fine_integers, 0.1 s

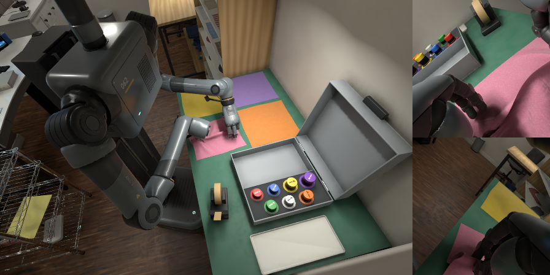R 218 99 798, 0 0 -100, -43 90 0, 0, tips 18 46 120, 25 60 125, 6 55 123, -14 43 56. L 362 173 780, 0 -1 -100, -44 90 -1, 56, tips 17 -10 123, 27 -83 125, 6 -83 125, -13 -40 66. Base. Camera 476 -449 1599, -22 55 -80, 97 19 -13
21812,9895,79769,-6923,30626,32,0,1782,4603,12042,2464,5966,12468,560,5494,12308,-1357,4283,5604,36216,17263,78023,-7007,30601,-113,5590,1703,-1036,12342,2682,-8273,12491,560,-8278,12466,-1310,-4016,6646,0,0,0

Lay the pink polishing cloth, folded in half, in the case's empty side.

21825,9878,79768,-6921,30625,26,0,2077,6886,10834,2365,4170,11743,560,4257,11627,-1340,4243,5606,36224,17267,77612,-7004,30586,-117,5580,1729,-1073,12340,2670,-8296,12491,560,-8338,12500,-1329,-4014,6658,0,0,0
